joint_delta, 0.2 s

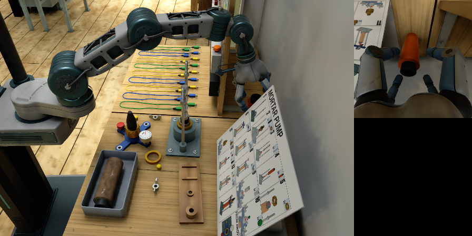R joints 15 -26 55 47 14 60 -42, 817 15 157, 31 -7 -95, 75 63 20, 91, tips 0 -55 157, 55 0 157, 0 55 157, -55 0 157. Torso joints 574. Base. Camera 542 -793 794, 0 74 -67, 100 -1 -1

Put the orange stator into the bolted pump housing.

R502499513513507480492501t500501500i500500500m500500500r500500500 B500500500
